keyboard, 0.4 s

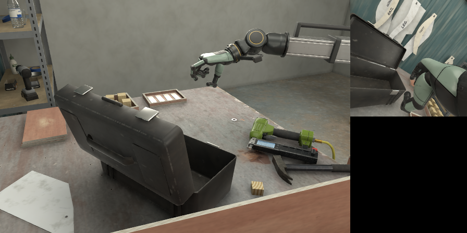R 84 317 892, -46 88 -13, -85 -47 -24, 22, tips 16 21 106, 17 73 107, 6 44 73, -10 40 65. Camera 578, 0 44 90, 100 0 0

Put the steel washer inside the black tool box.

> d51 f37 w67 i1 e5 l2 x1 thumb 1 0 1 index 0 -1 0
